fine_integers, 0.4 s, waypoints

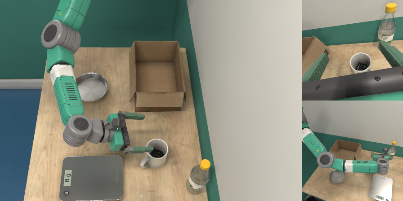R 579 145 219, -17 90 -39, 98 18 0, 110. Camera 1082 84 1163, -55 8 -83, 5 100 6
57878,14481,21910,-13339,-16081,-8824,11000

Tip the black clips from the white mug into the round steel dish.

57868,14492,15239,-13342,-16079,-8826,11000
